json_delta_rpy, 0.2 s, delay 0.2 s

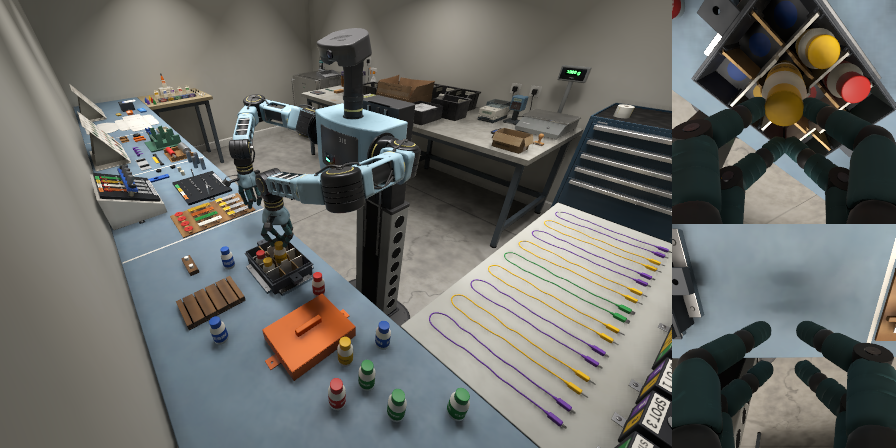R 355 -260 148, 0 0 -100, 0 -100 0, 18, tips 19 -17 131, 19 17 131, -19 17 131, -19 -17 131. L 382 6 132, 0 0 -100, 71 -71 0, 23, tips 19 19 130, 19 -20 131, -19 -4 131, -19 7 130. Base. Camera 723 778 768, -49 -65 -57, -79 62 -3

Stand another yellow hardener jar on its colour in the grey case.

{"left": {"position": {"x": -0.6, "y": -0.7, "z": -11.4}, "grip": 0.08}}
